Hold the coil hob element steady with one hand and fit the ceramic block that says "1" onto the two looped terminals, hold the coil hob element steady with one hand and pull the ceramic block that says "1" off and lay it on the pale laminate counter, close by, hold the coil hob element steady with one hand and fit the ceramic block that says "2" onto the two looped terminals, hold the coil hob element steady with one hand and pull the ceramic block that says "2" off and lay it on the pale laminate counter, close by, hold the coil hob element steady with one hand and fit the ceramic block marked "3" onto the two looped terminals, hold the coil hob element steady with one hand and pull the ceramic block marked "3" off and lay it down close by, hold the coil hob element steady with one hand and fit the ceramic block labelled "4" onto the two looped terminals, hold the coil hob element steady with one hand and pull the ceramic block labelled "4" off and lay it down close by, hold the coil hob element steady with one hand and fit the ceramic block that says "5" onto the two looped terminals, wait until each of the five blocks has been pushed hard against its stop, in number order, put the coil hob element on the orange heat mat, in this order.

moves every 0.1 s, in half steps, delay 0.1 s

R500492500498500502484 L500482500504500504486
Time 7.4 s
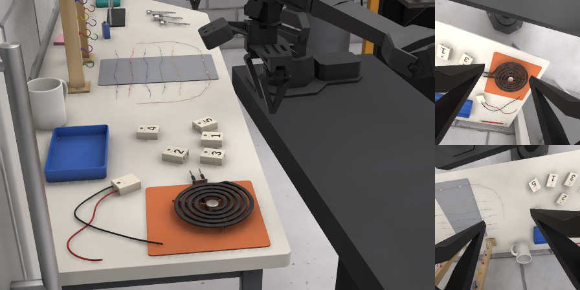C530 R488602579501600501522501402066 L523619488501600499521499402066

R503508484498504504500 L490488488506510512500
R507536460498508504500 L475496465509528524500
R515566430500514506500 L456508440511548540500
R521590405500518506500 L441522418514564553500
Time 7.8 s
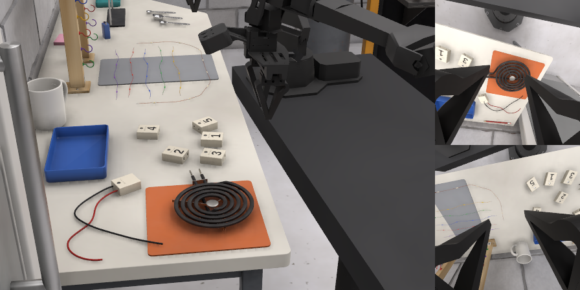C530 R489605576500600500518500402050 L521622486496600499511500401052

R526600393500520506500 L429538407514572559500
R528604387498522506500 L425550405512576560500
R528606387498522508500 L425552407512576562500
R528606389498524508500 L429554411514576561500
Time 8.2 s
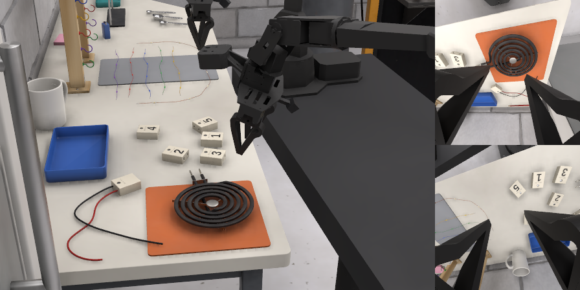C530 R493621559498600501505501400050 L510632472471595512468502405052

R526604389498522508500 L433560422512568554500
R524602389496522508500 L436570436510556544500
R519604407496518508500 L441560458509534532500
R513606430496512506500 L451540484509516520500
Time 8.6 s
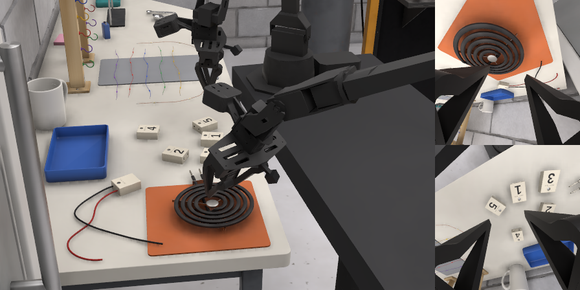C530 R498642541494600501489501401050 L499646459454583533431490428052

R506592458498506504500 L466520499508502510500
R501572482 L480504507
R498542494
hold
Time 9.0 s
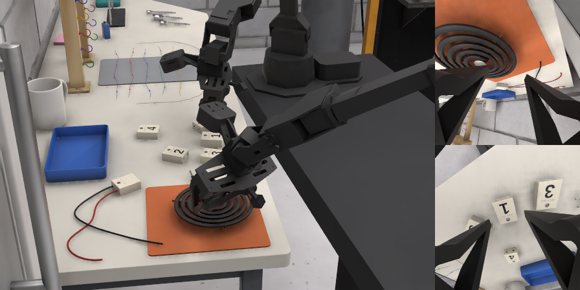C530 R499655536493600501487500401050 L495650458452580535430490429052

R498504498498500502500 L492486504
hold
hold
hold
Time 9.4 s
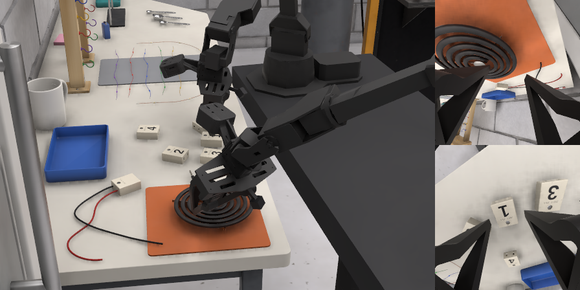C530 R499656536493600501487500401050 L495651458452581535431490429052

R504508500498498502500 L477496521504500504500
R508522502496498504500 L465506537
R508530502 L456514546506498504500
R504530502 L460518545506498502500
R500526500 L467514535
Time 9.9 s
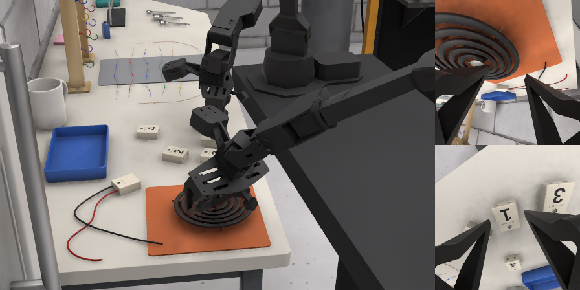C530 R500659536492600500487499401050 L492653461453580536431491428052

R498522500 L473510523504500504500
L479504517
L483502515
hold
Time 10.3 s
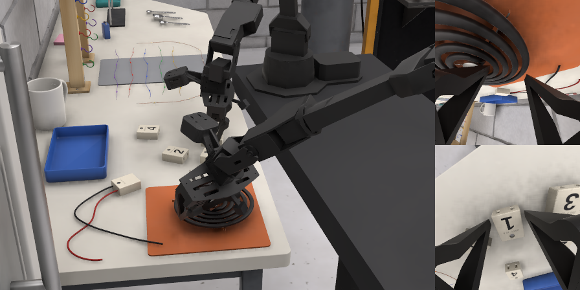C530 R500663536492600500488499401050 L489658465453580536431492428052

hold
L490486510
hold
hold
R498498500500500502460 L492486508502502504460
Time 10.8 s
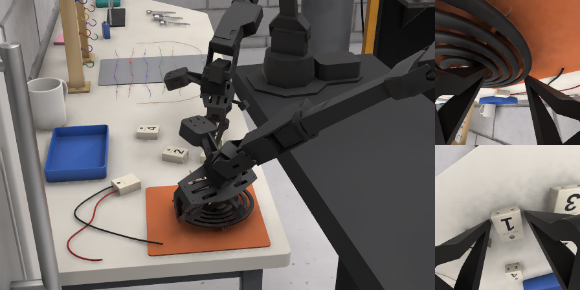C530 R500663536492600500488499401050 L488660465453580536431492428052

R498498500500500502460 L492486508502502504460
R498498498500500502460 L492484508502500504460
R498498498500500500490 L492484508502500504490
R498498498500500500490 L492464508504498504490
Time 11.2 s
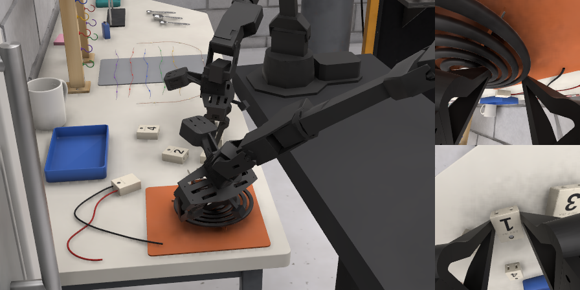C530 R500663536491600500488499401035 L488660466453580536431491429043

R498498498500500500490 L494426510506498506490
L502392512508498508500
L511360518
R498476496496500502500 L537364525508496512500
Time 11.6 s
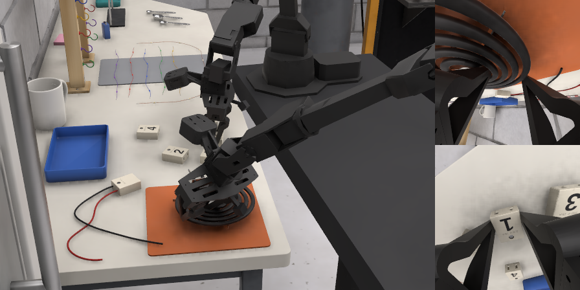C530 R500663536491600500488499401035 L489658465454581535431492428043

R496436490494500502500 L577398533506490508500
R507402482492510504500 L613434538504488506500
R525378471488528506500 L637458541502488504500
R551390464488552506500 L641464541500490506500
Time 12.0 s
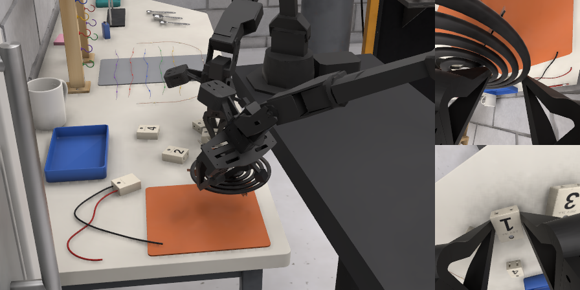C530 R500660537492600501487500401035 L499645469451580534436494423043

R579422461492570504500 L637466537500488506500
R596448457494582500500 L635468535500488508500
R604456454494586500500 L633468535502488508500
R602460452494582500500 L625468535502490508500
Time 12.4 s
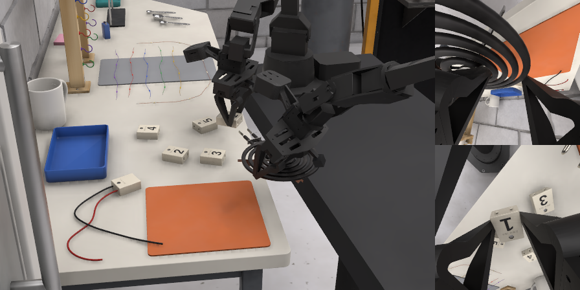C530 R511649532492600503450498413035 L522644475449581528444494418043

R592466449496572500500 L609470532502492506500
R574476453496552500500 L583470527504492506500
R549480460496530500500 L555466522
R529484469496514500500 L531464517508496504500
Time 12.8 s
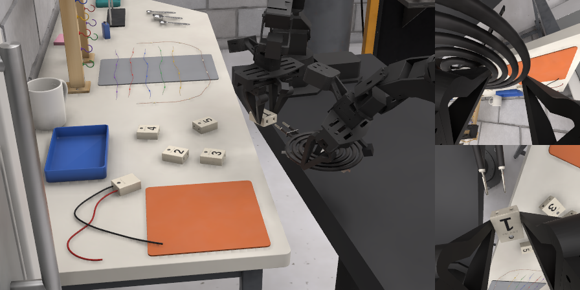C530 R526646526493600505418498443035 L542643480447581524449492414043

hold
L502466510510498504500
hold
hold
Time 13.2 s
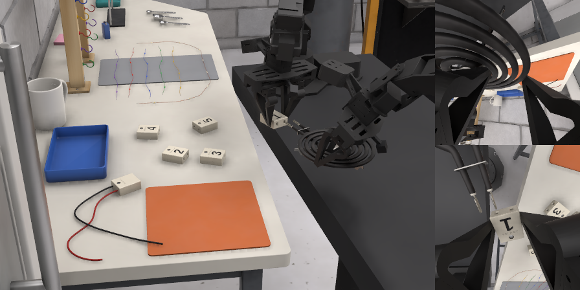C530 R530645523494600506415498448035 L546643481446581523450491414042

hold
R510480500496504502500
R518476509498506504500
R525474515498506506500
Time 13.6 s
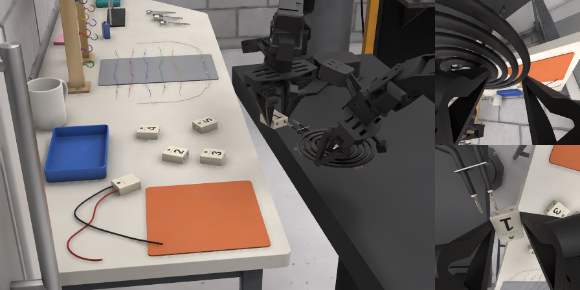C530 R530645523494600506414498449035 L546642481446581523450491414042

R525472515498504506500
hold
R506472504494502504500
R500474502
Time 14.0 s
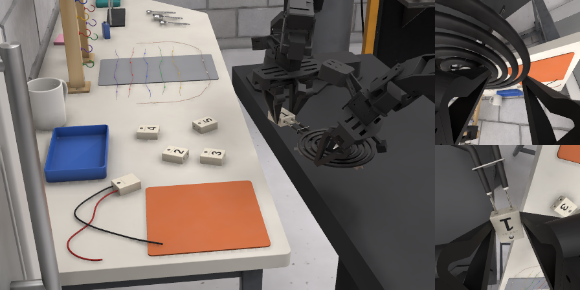C530 R534645525492599508413497451035 L546642481446581523450491414042

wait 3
R504482492494498500500
R506488486496498498500
R509490482
R509490480
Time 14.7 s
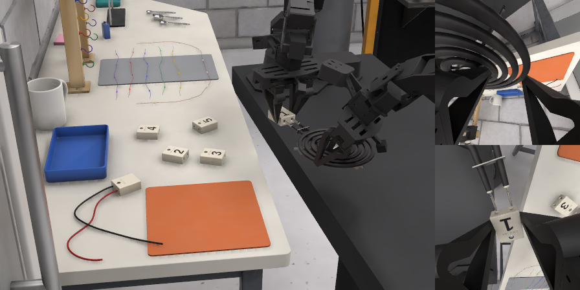C530 R534645525492599508413497451035 L546642481446581523450491414042

R507490484496500500500
R504488486
hold
hold
hold
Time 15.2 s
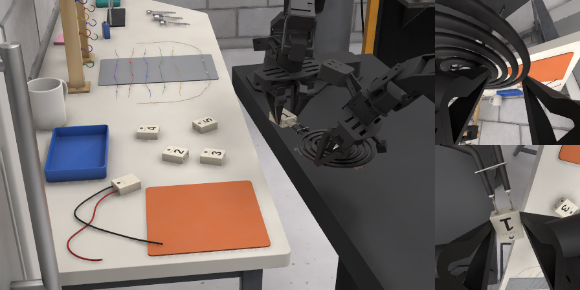C530 R534645524492599508413497451035 L546642481446581523450491414042

R496482496492500500500
R490480504490498500500
R488478506
hold
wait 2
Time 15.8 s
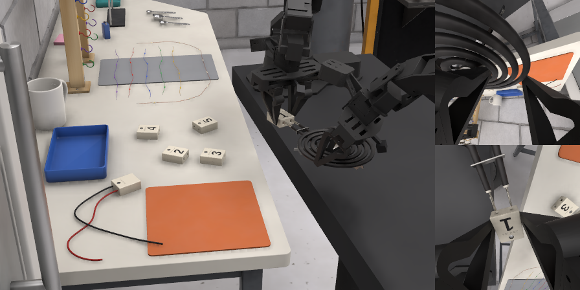C530 R533646525493599507413497451035 L546642481446581523450491414042

hold
R500480490494498500500
R503482482496498500500
R503484478
R505486478
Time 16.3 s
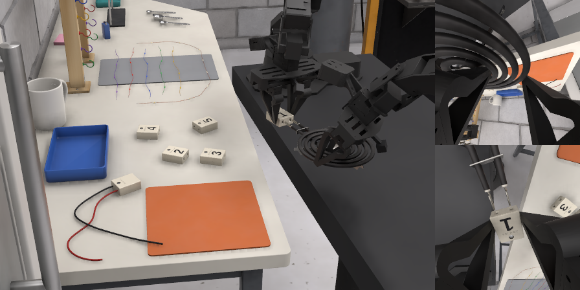C530 R533645524493599507413497450035 L546642481446581523450491414042

hold
hold
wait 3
R500482502
R496478510494500498500
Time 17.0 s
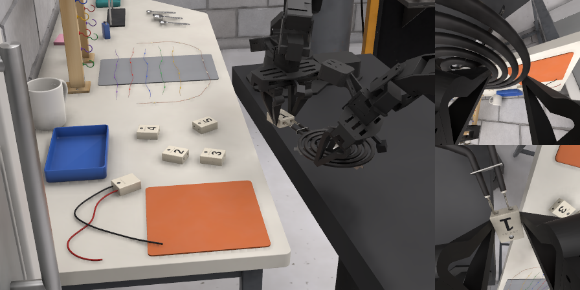C530 R533645524493599507413497450035 L546642481446581523450491414042

R496478514
hold
hold
hold
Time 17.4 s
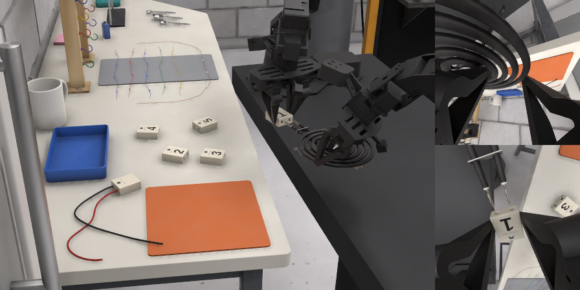C530 R532645526494599508413499450035 L546642481446581523450491414042

hold
R502480490494500500500
R506482486496500498500
R509484482
R511486480
hold
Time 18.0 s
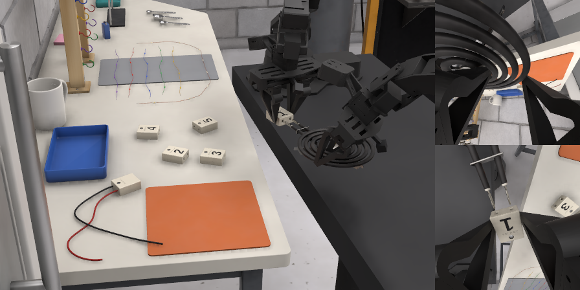C530 R533645525495600508413499451035 L546642481446581523450491414042

R506488486
hold
hold
hold
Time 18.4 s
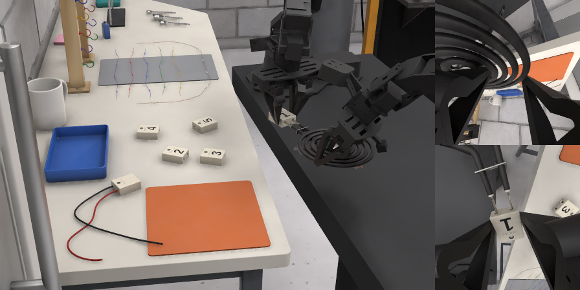C530 R534645524495600508413500450035 L546642481446581523450491414042

R504488488496500502500
R505490484
R507490484
hold
hold
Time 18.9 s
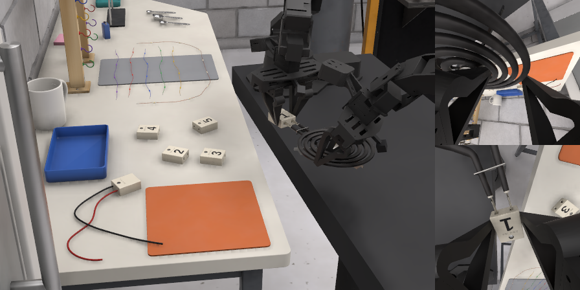C530 R534645524494599509413499451035 L546642481446581523450491414042

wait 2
R513488482494496498500 L501468514
R517488475 L503466520512502504500
R527486467492494496500 L507462526514504504500
R539482461488490496500 L509458534518506505500
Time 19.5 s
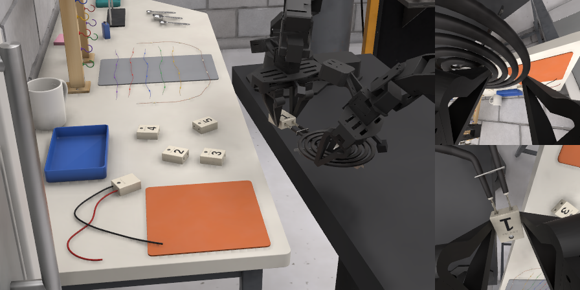C530 R534645523495600508413500451035 L546642481446581522450491414042

R550478452486482496500 L512454542518508505500
R562472444482472495500 L516450549520512505500
R566472442482468497500 L518448551520512507500
R562472448482470497500 L516446551520512507500
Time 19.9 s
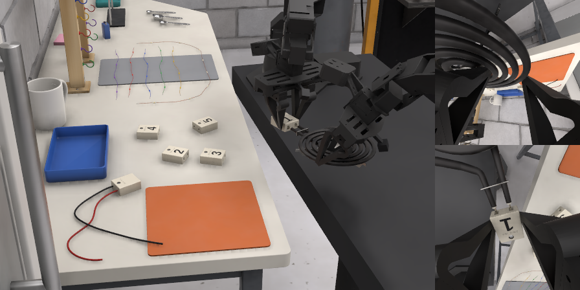C530 R535646520495600508416500446035 L547642481446581523450492414043

R562472450 L516446551
R564470454482488495500 L514446551520512507500
R562472458482512495500
R561472462482530495500
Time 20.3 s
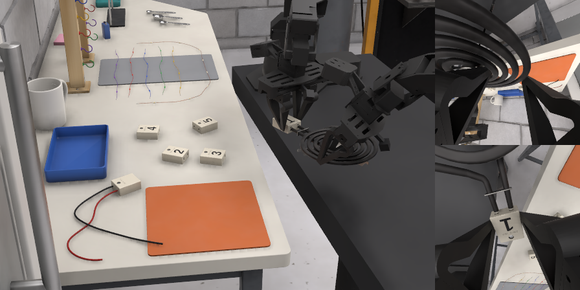C530 R536646519495600508419500442035 L547642482446581524450492414042

R561472462482530495500
hold
R551472460482492495500
R548472458482466495500
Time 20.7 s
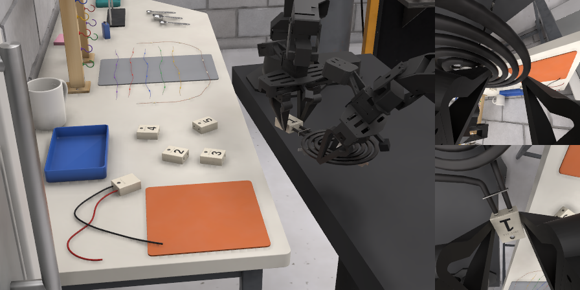C530 R537646519495600508412500452035 L547642482446581524447490415042

R548472458482462495500
R548472458 L510448546
R552472458480490497500 L510446548
R558470456480500495500 L512444550524508505500
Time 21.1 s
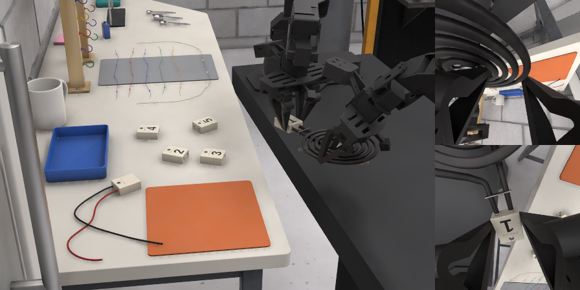C530 R537646519495600508417500444035 L548642482446581524448491415042

R558470456480502495500 L512444552
R556472458 L510446550
R543476466484504497500 L507452540520504505500
R527480473488506498500 L501458528516502505500
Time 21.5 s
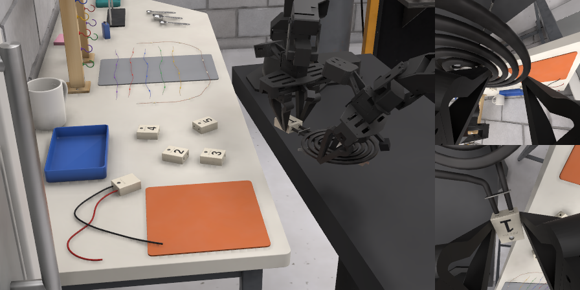C530 R537646519495600508416500446035 L547642482446581524448491415042

R509486482492510498500 L495466516514496504500
R494490490496512500500 L490472504510494502500
R490492494496512500500 L488474500510492502500
R488490496498512500500 L490474498
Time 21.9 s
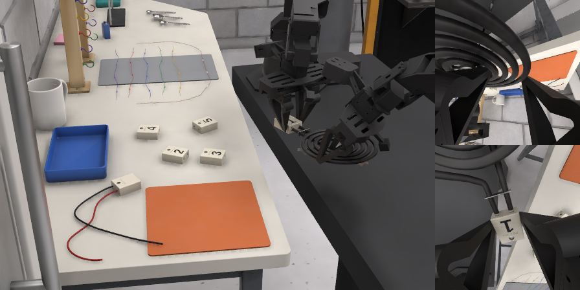C530 R537646519495600508415500447034 L547642482446581524448491415042

hold
hold
R492488494496506502515
R494488492496502502500
R496486492 L492474500508494502500
